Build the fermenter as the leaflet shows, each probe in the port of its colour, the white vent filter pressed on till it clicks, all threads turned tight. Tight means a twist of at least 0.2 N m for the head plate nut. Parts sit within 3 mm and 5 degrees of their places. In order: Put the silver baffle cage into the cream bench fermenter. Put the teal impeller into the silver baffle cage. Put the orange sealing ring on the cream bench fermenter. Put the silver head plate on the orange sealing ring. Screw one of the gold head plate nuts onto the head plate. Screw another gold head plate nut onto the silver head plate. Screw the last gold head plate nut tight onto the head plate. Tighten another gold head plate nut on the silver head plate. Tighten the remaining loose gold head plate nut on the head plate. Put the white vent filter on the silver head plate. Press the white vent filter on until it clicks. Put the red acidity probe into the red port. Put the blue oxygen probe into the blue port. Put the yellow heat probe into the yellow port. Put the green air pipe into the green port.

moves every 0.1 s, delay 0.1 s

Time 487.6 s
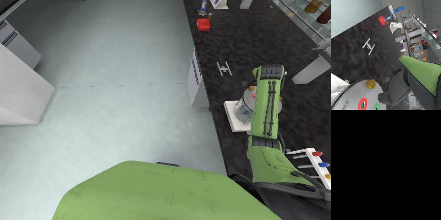C561 R626629363553585497513496599020t515522624i516571625m506544574r490540566e586612273

hold
hold
hold
R500507500500499500500t500501500i500499500
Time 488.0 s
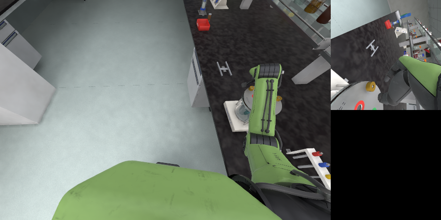C561 R625629365557582497505500600020t515522624i516571625m506544574r490540566e584612275

R499514500i499500500
R499518500500498500500
R500518500
R500517500
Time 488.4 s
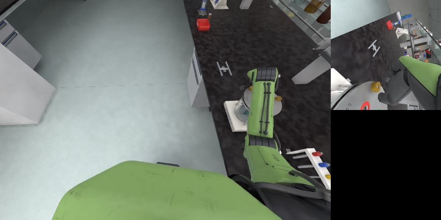C561 R625635365558582498503500600019t515523624i515571625m506544574r490540566e584613274

R499515500500499500500
R499509500
hold
hold
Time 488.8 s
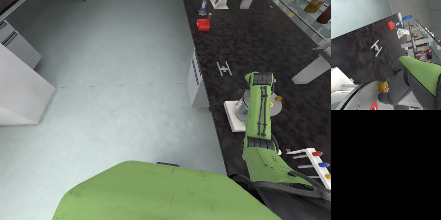C561 R625640365557582499502500600019t515523624i515571625m506544574r490540566e583614272

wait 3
R500499501
hold
R499500501
hold
hold
R500500500500501501500t499503500i500495500
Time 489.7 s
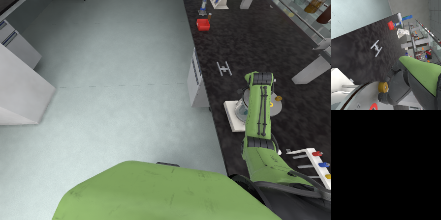C561 R625640366557582499502500600019t515523624i515571625m506544574r490540566e583614273

R500500500500502502500t499504500
R500499500500503502500t500504500i500494500
R500499500500503502500t500504500i500494500
R501499501501503503500t500499500i500494500
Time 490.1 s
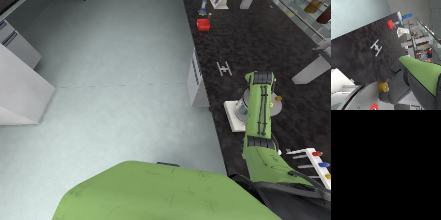C561 R625640365556583498504500600014t515526624i515566626m506544574r490540566e583614273

R501500501501505504500t501502499i501496499
R502499501501511509500t501511497i502490496m500499498r500501498
R503499500502518514500t502520495i503484494m500500497r500500497
R504498501506528520500t503521494i503482493
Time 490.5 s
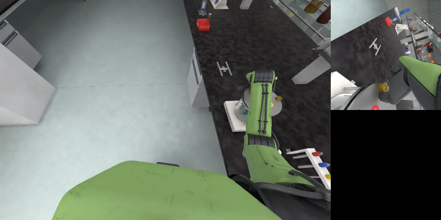C561 R626640366549587494513499599013t515526624i515564625m506544574r490540566e583612275

R505497500509536524500t503520494m500500497r500500497
R505498499513541524500m500500497r500500497
R505498498516543522500m500500497
R504498496520543520500m500500497r500500497
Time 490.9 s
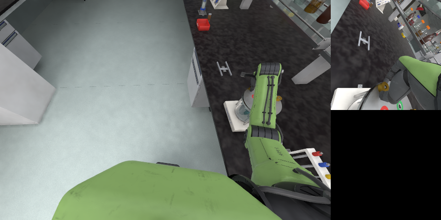C561 R626640366516598490556499583011t514528624i516563625m507544570r490540562e585607281

R503499495524541517500
R501500494529538515500t504519494i502482494m500500497r500501497
R501500493531533513500
R500500495522521508500m500500497r500501498
